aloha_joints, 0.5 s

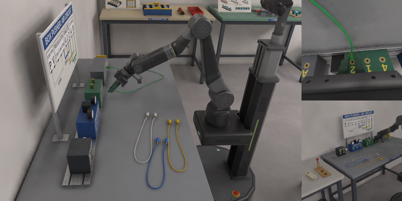R joints -2 31 86 -2 23 2, 682 -47 58, 64 1 -77, -1 100 0, 13. Torso joints 278. Base. Camera 559 1241 791, -7 -84 -53, -100 6 3
[-0.034, 0.533, 1.504, -0.027, 0.405, 0.042, 0.11, 0.278, 0.000, 0.000, 0.000]

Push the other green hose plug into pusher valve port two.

[-0.032, 0.572, 1.435, -0.023, 0.435, 0.037, 0.00, 0.278, 0.000, 0.000, 0.001]
